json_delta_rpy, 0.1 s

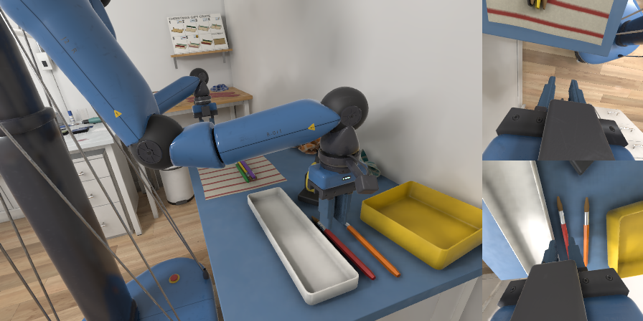R 524 -338 63, -1 1 -100, 100 7 -1, 23. L 350 290 82, 0 -17 -98, -100 -4 1, 29. Base. Camera 275 -688 397, 18 89 -42, 97 -24 -10

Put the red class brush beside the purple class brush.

{"right": {"position": {"x": 1.1, "y": -2.7, "z": -6.6}, "rotation": {"roll": 0.1, "pitch": -0.2, "yaw": 0.4}}}
